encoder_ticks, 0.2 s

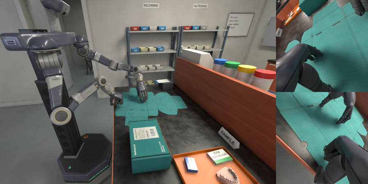R joints 57 31 -100 115 15 -79 31, 385 -67 833, -8 -4 -100, 92 38 -9, 4, tips 17 24 107, 21 42 63, 6 44 75, -10 40 67, -21 39 60. L joints 26 59 -75 63 82 -60 -48, 558 45 835, 1 -1 -100, -28 96 -1, 93, tips 16 6 124, 21 -98 126, 4 -105 124, -12 -100 122, -28 -99 105. Torso joints 581. Base. Camera 567 -870 1337, -3 90 -44, 100 2 -2
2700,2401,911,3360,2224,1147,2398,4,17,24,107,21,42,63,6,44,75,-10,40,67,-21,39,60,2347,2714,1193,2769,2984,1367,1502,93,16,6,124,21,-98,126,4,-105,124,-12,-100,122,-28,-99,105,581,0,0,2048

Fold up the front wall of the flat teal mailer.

2724,2394,880,3336,2213,1182,2395,4,17,24,106,21,42,63,6,44,74,-10,40,67,-21,39,60,2341,2702,1187,2749,2982,1373,1486,78,16,-8,126,21,-94,127,4,-100,125,-12,-100,122,-28,-100,105,580,0,0,2048
